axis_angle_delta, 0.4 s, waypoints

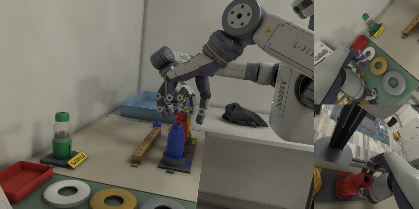R 450 -25 935, 0 0 -100, -92 40 0, 33, tips 16 22 124, 25 70 125, 4 70 125, -9 40 61, -21 40 55. L 416 386 1033, 0 0 -100, -97 26 0, 59, tips 15 -10 124, 24 -84 126, 6 -84 126, -10 -40 66, -21 -39 60. Camera 374 938 1171, 17 -96 -21, -98 -20 9

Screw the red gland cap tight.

right position: 0.0 0.0 0.0; rotation: 0.00 0.00 -1.00 49.2; gripper: 2.0; thumb: -0.1 0.9 -0.2; index: -0.1 -0.5 -0.1; middle: 0.2 -0.3 -0.1; ring: 0.0 0.1 -0.4; little: 0.0 0.1 -0.3
left position: 0.0 0.0 0.0; gripper: 5.9; thumb: 0.0 0.0 0.0; index: 0.0 0.0 0.0; middle: 0.0 0.0 0.0; little: 0.0 0.0 0.0
